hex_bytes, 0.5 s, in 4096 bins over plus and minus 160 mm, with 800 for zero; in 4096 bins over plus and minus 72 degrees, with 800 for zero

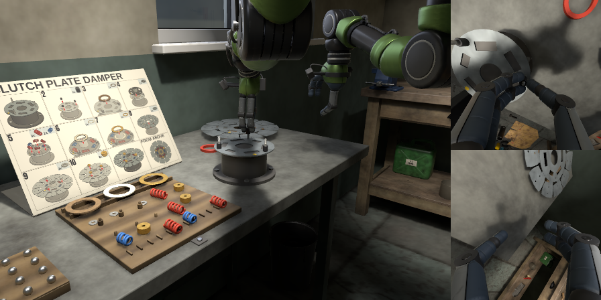R 284 199 1041, -16 79 59, -20 -61 77, 60, tips 0 -39 145, 12 38 146, -12 38 146. L 63 247 937, -2 100 -6, 30 7 95, 1, tips 0 9 145, 12 -11 146, -12 -7 147. Base. Camera 347, 0 32 95, 100 1 0

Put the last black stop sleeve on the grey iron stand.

8008008008008008008518008008008008008008008008007F880688F800800800FFF800800800800800800800800800800800800
